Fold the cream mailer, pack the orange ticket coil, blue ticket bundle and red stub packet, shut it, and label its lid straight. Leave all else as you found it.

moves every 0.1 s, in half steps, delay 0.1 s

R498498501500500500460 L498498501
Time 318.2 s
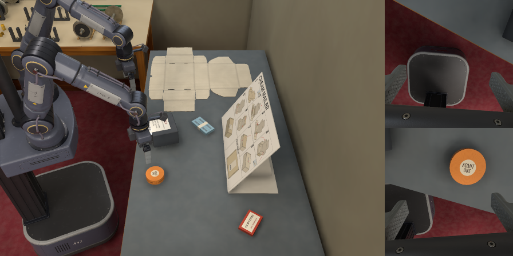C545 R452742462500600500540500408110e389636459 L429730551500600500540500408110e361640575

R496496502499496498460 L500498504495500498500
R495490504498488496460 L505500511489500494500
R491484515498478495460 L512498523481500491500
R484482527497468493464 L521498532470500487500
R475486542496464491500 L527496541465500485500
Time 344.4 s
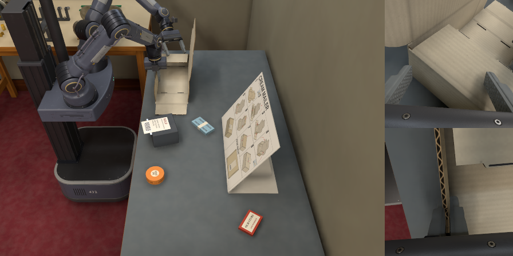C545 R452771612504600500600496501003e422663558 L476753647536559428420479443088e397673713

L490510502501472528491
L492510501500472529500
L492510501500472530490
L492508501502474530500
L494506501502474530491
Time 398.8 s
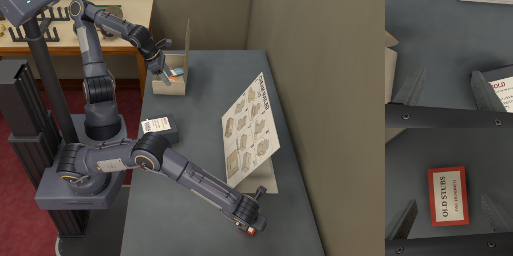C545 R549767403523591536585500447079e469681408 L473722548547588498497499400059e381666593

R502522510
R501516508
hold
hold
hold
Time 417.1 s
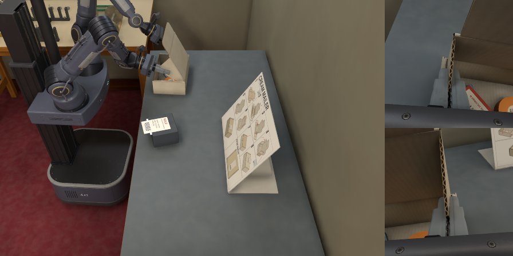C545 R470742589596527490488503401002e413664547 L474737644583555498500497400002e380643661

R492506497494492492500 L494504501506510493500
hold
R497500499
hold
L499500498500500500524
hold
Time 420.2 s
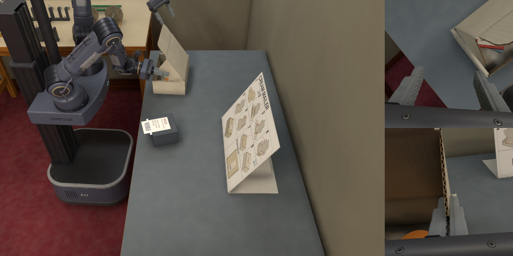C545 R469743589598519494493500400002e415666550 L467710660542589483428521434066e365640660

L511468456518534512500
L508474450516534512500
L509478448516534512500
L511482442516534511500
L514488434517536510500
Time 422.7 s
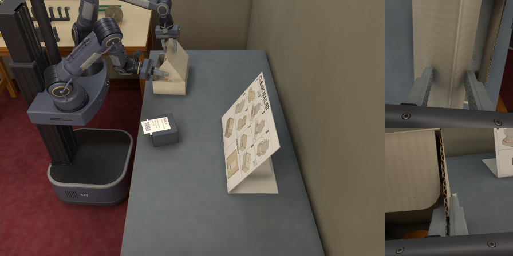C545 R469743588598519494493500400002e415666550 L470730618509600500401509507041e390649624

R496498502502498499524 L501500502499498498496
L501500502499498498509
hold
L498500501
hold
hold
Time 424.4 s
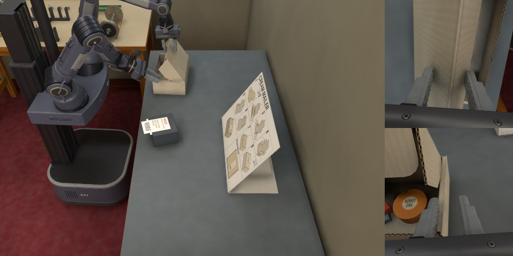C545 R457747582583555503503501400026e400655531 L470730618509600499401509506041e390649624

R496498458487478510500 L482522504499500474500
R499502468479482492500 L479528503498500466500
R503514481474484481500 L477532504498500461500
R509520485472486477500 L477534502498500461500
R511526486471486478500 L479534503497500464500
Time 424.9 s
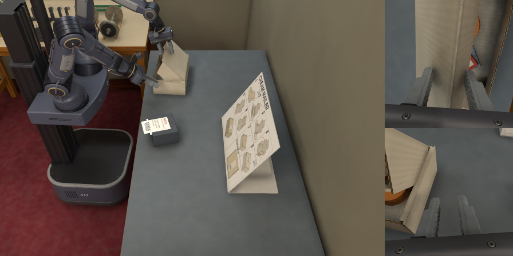C545 R457748572579560509521487403023e390652522 L467735618532595498405532506041e379644627

R513526485469486479500 L479534503497500464500
R515522480469484479500 L481534502498500466500
R518516472469484481500 L483532501500500470508
R521508460468484483500e522522486 L483524501500500489500
R522500451468486483500e505512478 L481518502500500511518
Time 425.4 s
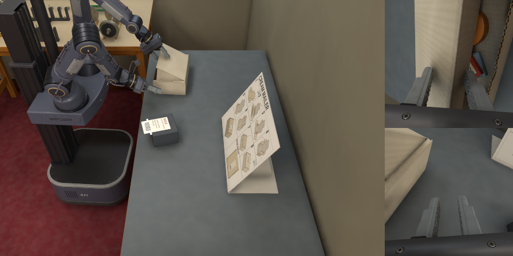C545 R461754567588547506529458414023e403659524 L463744619560580497420560505042e371643625

R519488439467486486500e482500471 L483510501501500528500
R514480428466484489500 L483506501503500536509
R507470418466482489500 L481502502502500539500e526502504
R499466410467482491500 L481504502502500539505e530506500
R488462405467482491500 L478512501501500541500e538510496
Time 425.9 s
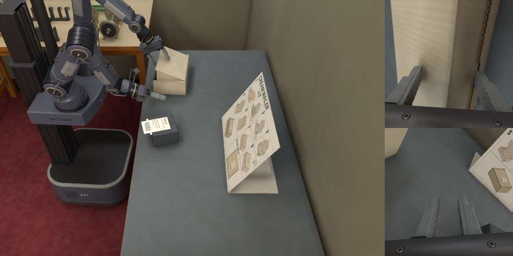C545 R466752553592539506533434432023e397658516 L459747619545589498411545506070e374643627

R478462402466482493500 L481516502501500541500
R465466406467480495500 L483522501502500539500
R453468409468480497500 L486526502503500536500
R438476411468478497500 L490526502502500530500
R428482418467476499500 L495520502502500523500
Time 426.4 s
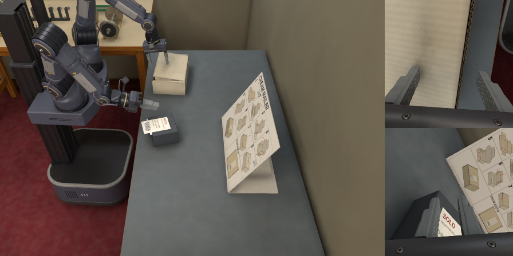C545 R460743528593536511537416460023e373650509 L455750619513599499401513506075e385647625

R422492430468474501500 L496512502499500513500
R423500440470474502500
R427508449470474502500 L496502502
R432510456471474504500
R453508468477476504500
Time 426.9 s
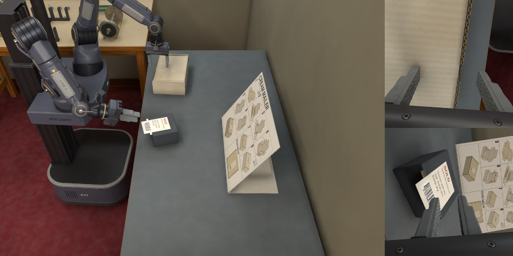C545 R440741507589541520543410497023e358647512 L454753619500600500400500506075e391649624

R471504478485482505500
R486502489492490501500
R495500498496496502500
hold
hold
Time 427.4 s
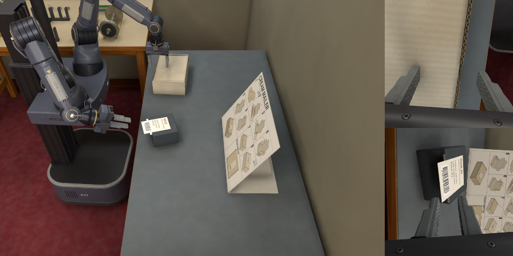C545 R433743501585546526544411513023e357646512 L454753619500600500400500506075e391649624

hold
hold
hold
R498498505
hold
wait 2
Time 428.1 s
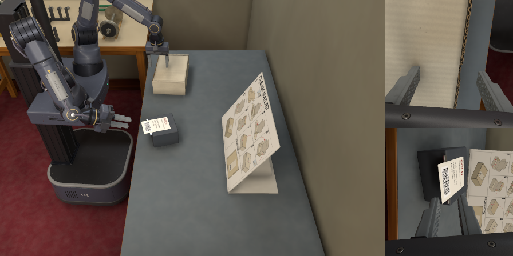C545 R433743502584547526545412514023e357646513 L454753619500600500400500506075e390649624

R504506505503500492500 L502480505496500502460
R511516506504500485500 L513460514490500502460
R519528509506500475500 L540444530483500501460
R525532513508500470500 L561442547480500500500e529500550
R533534514508500470500 L575446561478500501460e544512548
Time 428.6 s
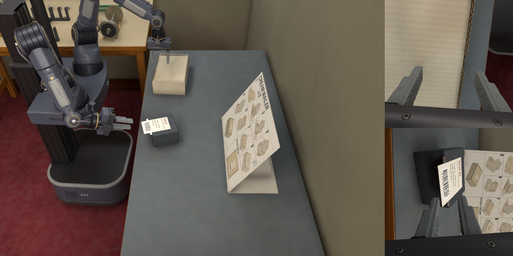C545 R435746503588538528536407511023e363651506 L458747622499600494400499506060e391648630

R537528514507502473500 L577454564478500501460e555520545
R540520517505502478500 L580460565480500500468
R542512516504500485500 L579462563480500500500
R537506514502500490500 L563468553483500501500
R526502510502500495500 L545472541485500500500
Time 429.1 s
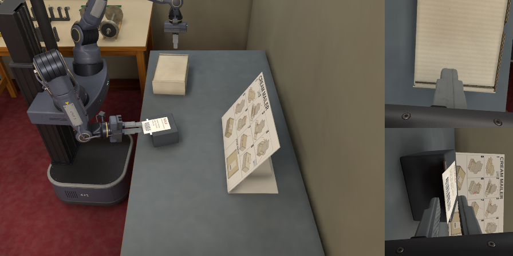C545 R445753506594516529516401505023e378666491 L478735637498597476400500506000e405653642

R511498506 L522484519491500500500
hold
hold
R496500502500500500477 L498498501
hold
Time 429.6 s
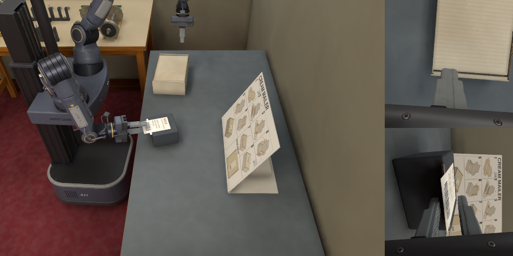C545 R449753507595514529513401504023e381668490 L484732642498595469400500506000e411657646

hold
hold
hold
hold
R498498501
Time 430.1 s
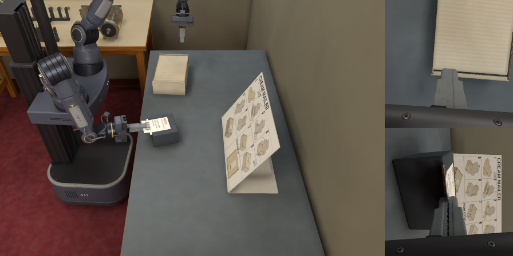C545 R449753508595514529513401504000e381668490 L484732642498595470400500506000e410657646

R498490501
R496480502
R493462499
R488448497
R483434497
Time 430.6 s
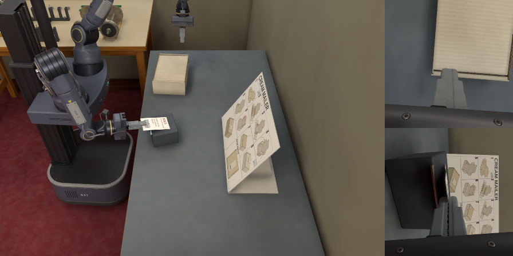C545 R449750507595514529513401504000e378664492 L484732642498595470400500506000e410657646

R484432503
R511448534501500497500
R544474574503498497500
R559490598
R556494606501500497500
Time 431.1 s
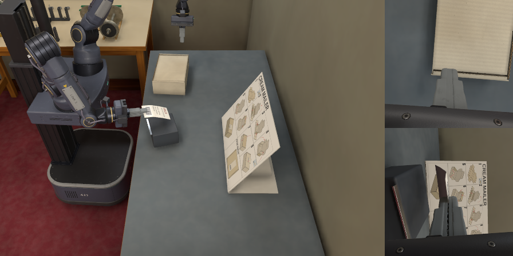C545 R453737516595512530512401503000e371655501 L484732642498595470400500506000e411657646

R547494606499504498500
R544494612500504500500
R538492614500504500500
R533492612502506499500
R526492611502506499500
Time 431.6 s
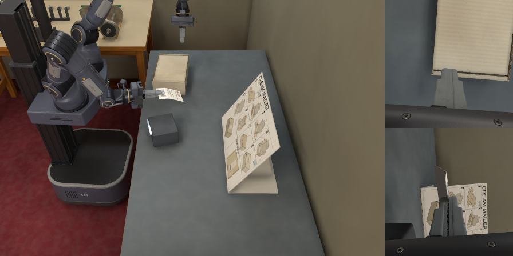C545 R465735544595512527511401503000e384657506 L484732642498595470400500506000e410657646

R518492614500508500500
R512492615500508500500
R503494615500510500500
R495498612500512500500e566520584
R487502613500514500500e564524594
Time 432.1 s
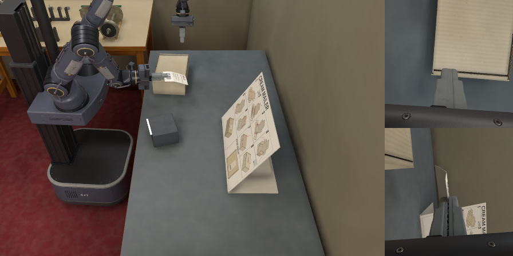C545 R469734571597511521511401501000e401659521 L484732642498595470400500506000e410657646

R481506609500516500500e560528605
R475510610500518500500e553532619
R469518608499522503500e546540628
R472522598499524503500e535544627
R480518583499522503500e521542607
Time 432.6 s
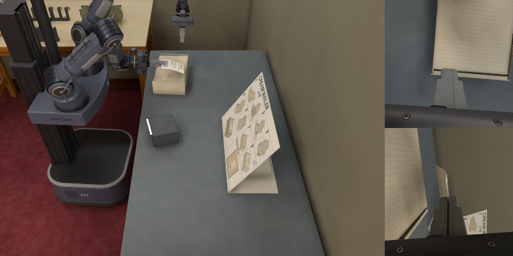C545 R463737602599513505513401500000e415667549 L484732642498595470400500506000e410657646

R489510560498518501500
R495504533500510500500
hold
hold
hold
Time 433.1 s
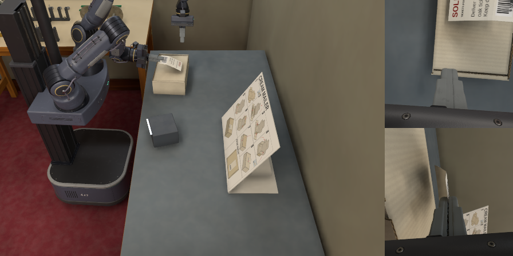C545 R461739613599513494513401499000e418673566 L484732643498595469400500506000e410657646

hold
hold
R498498496
hold
R498498496
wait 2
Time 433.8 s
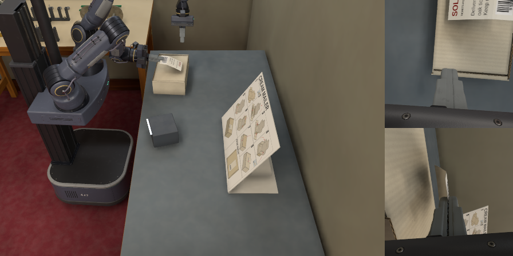C545 R461739613599513494513401499000e418673566 L484732643498595469400500506000e410657646

R499504498 L497504479502500499500
R497510499 L496512456506500499500
R497518499 L493522426509500500500
R497522499501500502500 L493526411511498500500e495502441
R495524498 L493530400513498499500e495506430
R492524497 L492532403513498499500e496510432
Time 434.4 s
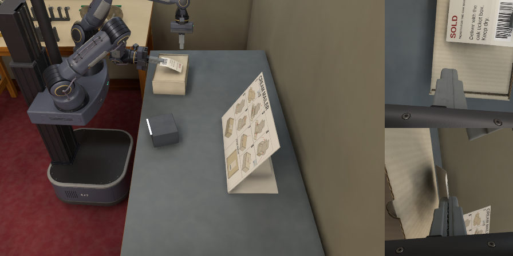C545 R461742613599513494513401499000e419675567 L484735632498596473400499506000e409657639

R491524500 L491548416510500498500e502518440
R492524501 L490562439508500499500
R494518501 L492560467
R494512501 L494546487
R496506500 L496530500
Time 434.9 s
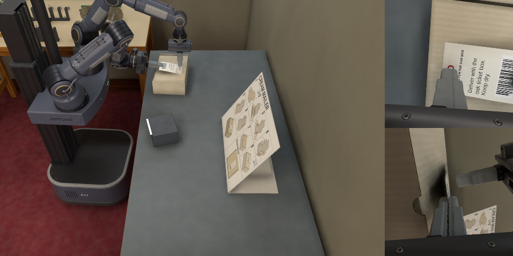C545 R460749613599514495514401499000e421680571 L482749611499599483400500505000e410660625

R497502499500500500510 L496518502
R499496498 L498508501
R497494499
R497494499
R496496500
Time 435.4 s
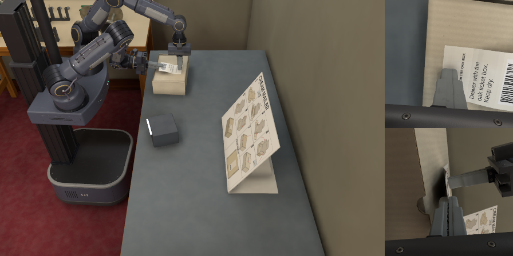C545 R460749613599514495514401499004e421680571 L481752611499598482400500505000e411661625

R487498499
R472498501499500503490
R455502503501500506500e483486521
R444504503500500509500e467474534
R440514503501500513500e464474538
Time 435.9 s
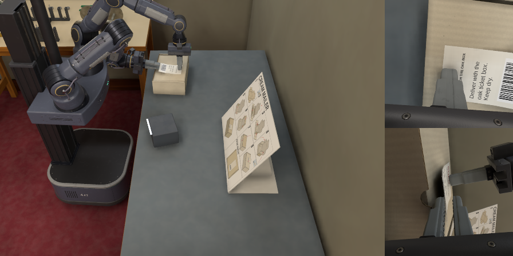C545 R455749613598516495516401499010e420679573 L481752611499598483400500505000e411661625

R448526501501502517500e478486525
R478530499502502519500e499500503
R506528499501500517500e512504484
R519518498 L490508502
R514506498 L481508502
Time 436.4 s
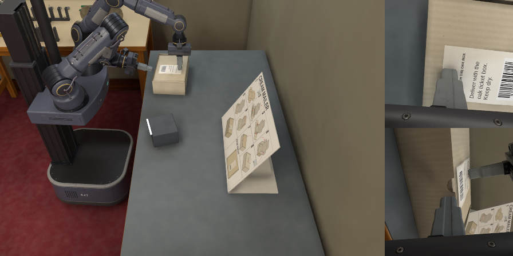C545 R446754613596528494528404498000e416676577 L481752611499598482400500505000e411661625

L468508501
L460508503
L452508502
L452508502
R503498501 L451508502e477486497
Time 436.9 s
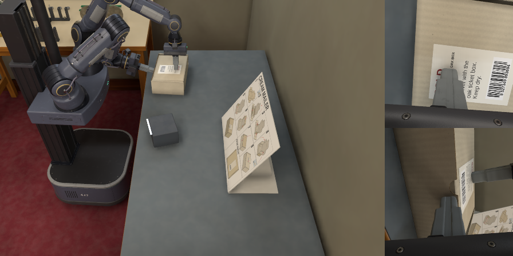C545 R448756613595531495531405498000e417676576 L477752612501598482400502505000e406657626

L451508502
L452508502
L452508502
L452508502
L452508502
